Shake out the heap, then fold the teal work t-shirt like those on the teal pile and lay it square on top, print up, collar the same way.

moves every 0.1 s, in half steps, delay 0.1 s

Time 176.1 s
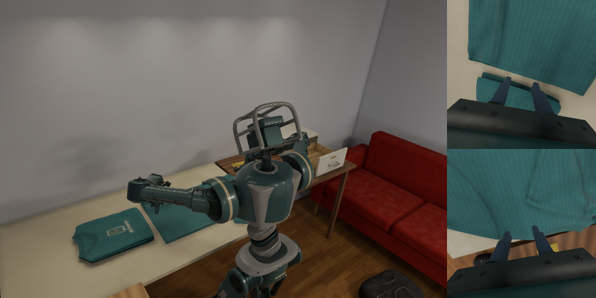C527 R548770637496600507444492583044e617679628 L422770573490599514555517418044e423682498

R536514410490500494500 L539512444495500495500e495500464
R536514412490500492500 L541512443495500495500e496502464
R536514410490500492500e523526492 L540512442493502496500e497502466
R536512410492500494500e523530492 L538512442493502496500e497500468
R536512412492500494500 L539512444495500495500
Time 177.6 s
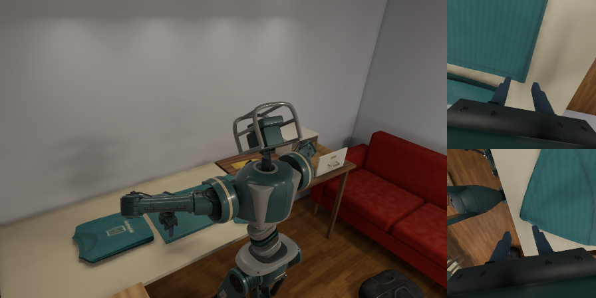C527 R568777586507599490445512582044e624692625 L444777542498600503556504417044e423684479

R492534492510500508500 L497532490498500501500
R490534494510500508500 L498532492
R492534494510500508500 L498532492
R492532494510500508500 L498532492e502522499
R495524495507500504500 L499524496e502524493
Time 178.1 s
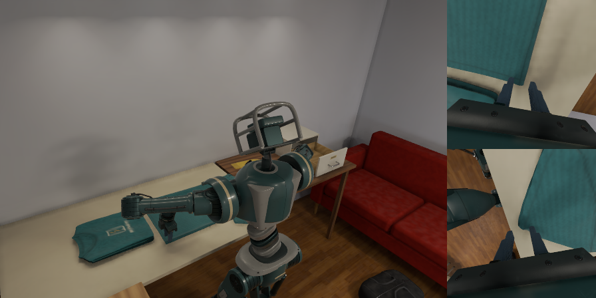C527 R566785584500600499444501583033e620699625 L444785539498600503556503417032e423688480

R498518499 L499518498
R500514500502500501500 L500514500
R500514500 L501514502
R500514500 L500514500
R500514500501500502500 L500514500
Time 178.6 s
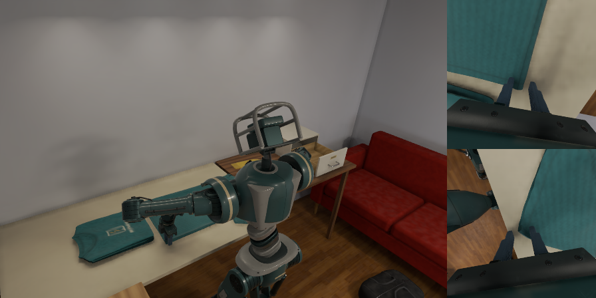C527 R565790584499600502444497583033e619702625 L444790539498600503556503417032e423691481

L500508500
hold
hold
R499508502499500498495 L499504502499498498495
R497508505499500498490 L497506503499498498491
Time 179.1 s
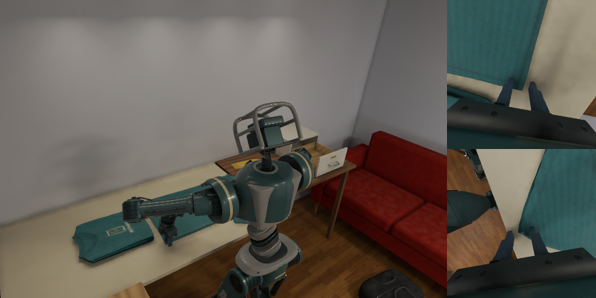C527 R565790584498600503444496583033e619702624 L444791539498600503556504417029e423691481

R498506507 L497506505
R501508502498500499494 L499506502498500499494
R499508504 L497506503
R499508504498500499494 L497506503498500499494
R497508505 L497506503
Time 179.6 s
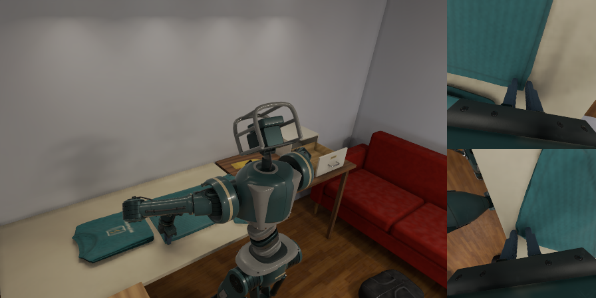C527 R564790586497600504444495583013e619701625 L443791541498600503556503417012e423691482

R499508502498500499494 L497506503500500500494
R497508505499500498494 L497506505500500500494
R499508504 L499506502
R499508504 L497506503
R498508507 L497506505
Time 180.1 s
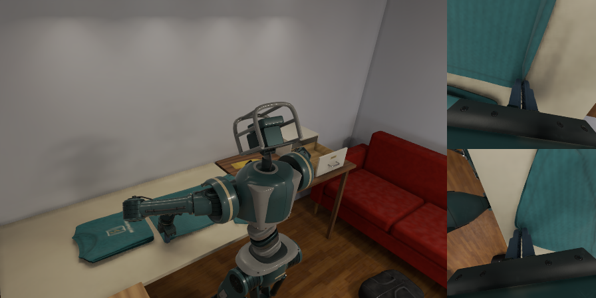C527 R564790586498600503444496583005e618701625 L442791541498600503556503417004e423691483

hold
hold
L498506501
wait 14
R501506502
R501504502 L498504501
R501502502 L498502501
R501500502
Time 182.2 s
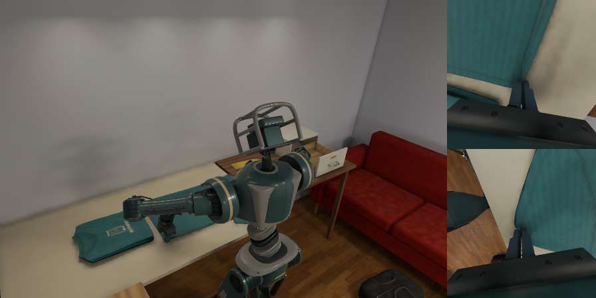C527 R563790587498600503444496583004e618701625 L442791542498600503556503417004e423691483

hold
R501502502500500500495
hold
L500502500
hold
R500502500
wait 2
R500500500498500499500 L500500500
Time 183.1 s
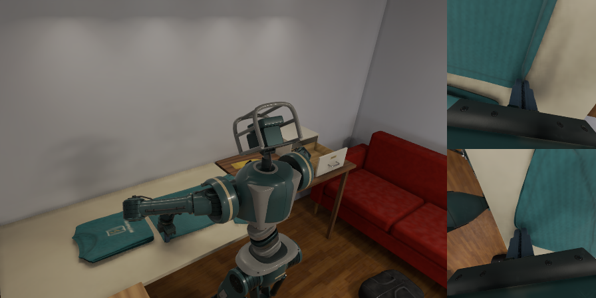C527 R563790587498600503444496583003e619701625 L442791542498600503556503417003e423691483

hold
R500498500498500499500 L498498501
R498496501496500499500 L498496501502502499500
R498490501496500499500 L500494500
R498482501497500497500 L500492500500500500500
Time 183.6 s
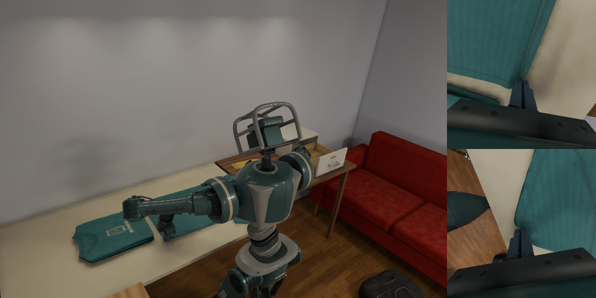C527 R563789587499600500444499583003e619700625 L442790542498600503556504417003e423691482

R500478500497498497500e497482505 L500492500
R499480502495498497500 L500492500
R498488501
R500496500 L500498500
hold
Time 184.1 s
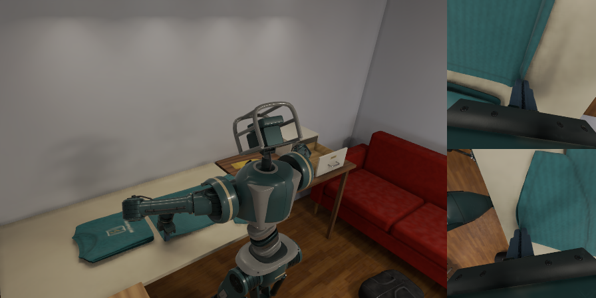C527 R563785587501600498443502582003e619697626 L442788542498600503556503417003e423690482

hold
hold
R495476505495502495500 L499492502
R490450511489502490500 L496482507
R484434519485502490500 L494474510
R484432525485500490500 L492474510
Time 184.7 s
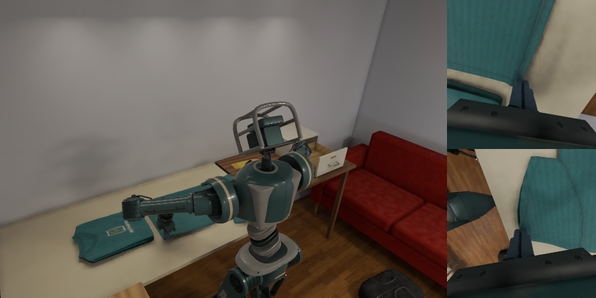C527 R561776590506599492445510583003e619691627 L441785543498600503556503417003e423689481

R479436529485500492500 L493476512
R475438531490500494500e493462506 L492476515
R474442536e491464505 L490478515
R475446538500500500500 L489480513
R474448540503500503500 L490480515
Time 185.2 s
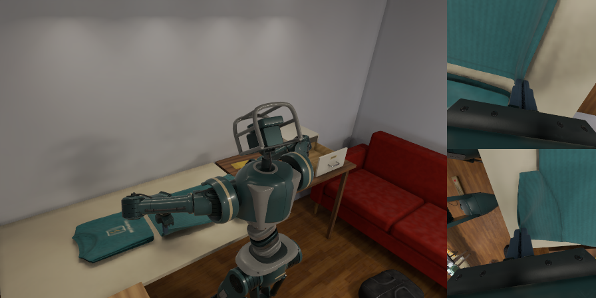C527 R555760599510598485446518582003e618682627 L438779547498600503556503417003e423687482

R472450541508500506500 L488480518
R469450546512500507500 L488480518
R467450548515500508500 L487480520
R465454553513500509500 L487482520
R463456555513500509500 L485484523
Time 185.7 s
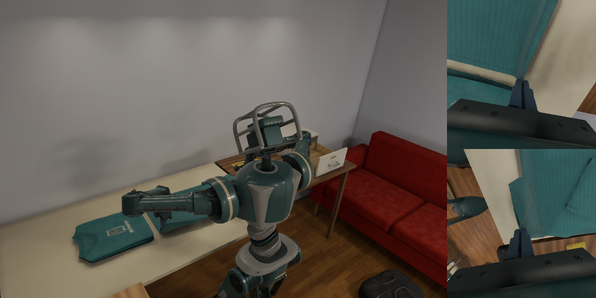C527 R547747611503600495445506583003e617676627 L435774552498600503556503417003e423685484

R460462560513500509500e486478502 L483486523
R457468563513500509500 L484488525
R454476566512500507500 L484490525
R452486569512500507500 L482494526e500494523
R454498568510500508500 L483498527e500496525
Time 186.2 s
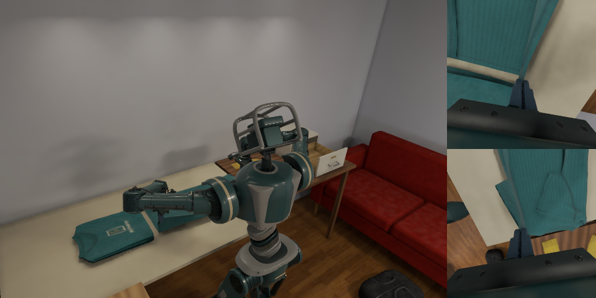C527 R535740628497600506445493583003e611673629 L431771558498600503556503417003e423685489

R454506568510500508500 L483502527e500500525
R454514568510500508500 L482506526e501500527
R454522566510500508500 L481508524
R457528563510500508500 L484510525
R460536560510500508500 L485514523
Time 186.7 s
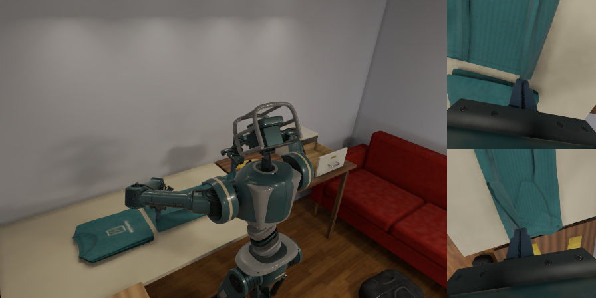C527 R523744646491599514445483582003e602675630 L426773565498600503556503417003e423685496

R462542558510500508500 L485516523
R463548555510500506500 L485516521
R466552551507500504500 L487518520
R467554548507500504500 L488520518
R472554543505500505500 L490520515
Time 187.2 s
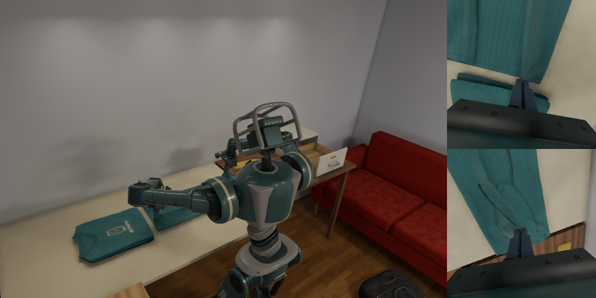C527 R514757660486597521446475581003e592683631 L423777570498600503556503417003e424688502

R476552535505500503500 L491518513
R481546528505500503500 L493516512
R485540521 L494516508
R493524512502500501500
R497508505
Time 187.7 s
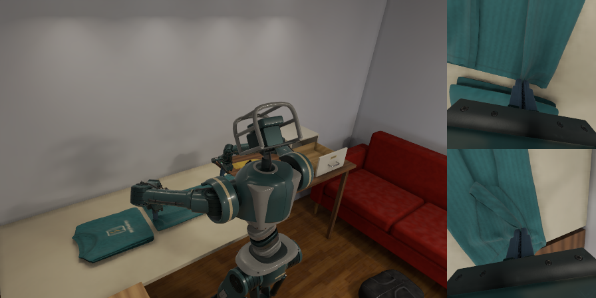C527 R509768667485596523447472580003e585690630 L421781573498600503556503417003e425690505

Re498494501
L500500500
hold
hold
hold
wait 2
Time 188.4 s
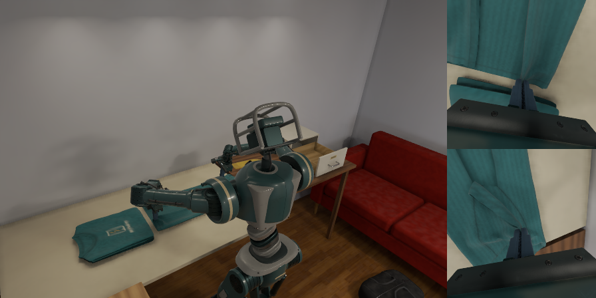C527 R509768667484596524447472580003e584689630 L421781573498600503556503417003e425690505

R492514510501500502500 L496500509
R487528520 L492500517
R485542523501498502500 L490506517
R487550522 L493514512
R492554517 L494522510
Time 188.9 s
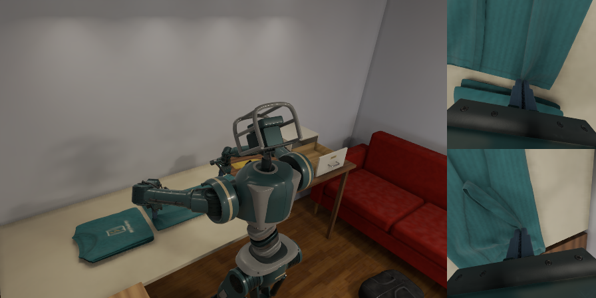C527 R507776671483596523446471579003e579695629 L419783576498600503556503417003e426692508

R493552514 L494526508
R495546512 L496528507
R496538507 L497526503
R497522503 L499516502
hold
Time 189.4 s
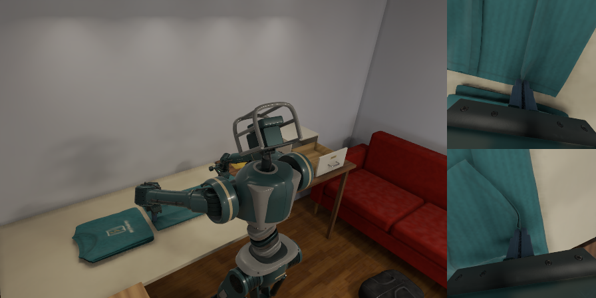C527 R505787673483596524446471579003e573702626 L418789577498600503556503417003e427696512

R500500500
hold
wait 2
R499502504500502500517 L499500502500498500517
R498502507 L497500505
R498502507 L495500505
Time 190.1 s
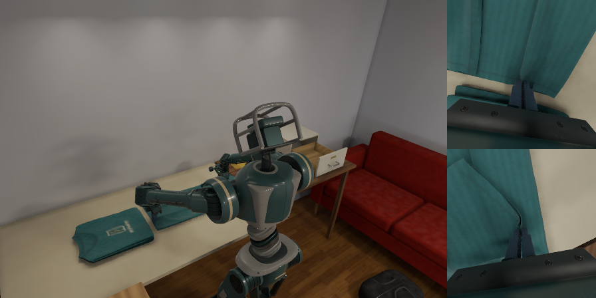C527 R505787674483596524447471579014e572703625 L418789578498600503556503418012e427696512

R498500507 L495500505
R494500508 L494498508
R492496508 L494496510
R494488508 L494490510
R496478507502500499508 L496480507500500500508
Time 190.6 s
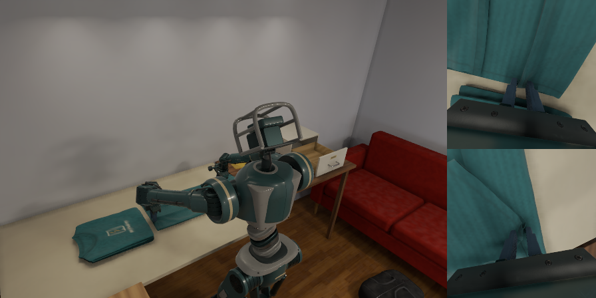C527 R504787676483596524447471580020e570703624 L417788580498600503556503418020e428696514

R499464504 L504464507
R502454499502500499500 L510450506
R502446499502500501500 L514442507
R501450498501502502514 L519446507500500500514
R502464501499514504500 L533462516502492499500
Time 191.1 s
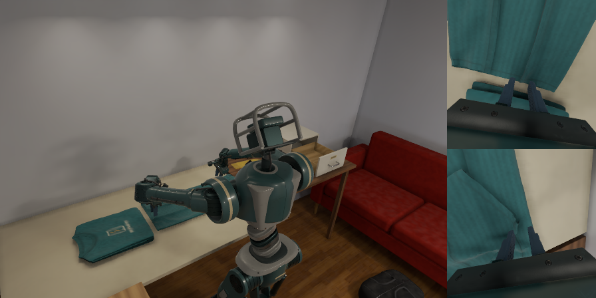C527 R504775677483595526447469579032e574696627 L418777582498600503557503418032e426690512

R505480503498528507500 L550478524503484497500e503480512
R505488503498536507500 L562488529503482495500
R505488503498536507500 L564488528503482495500
R505488503497536505500 L564488528503482495500
R505486505497536505500 L562486529503480497500
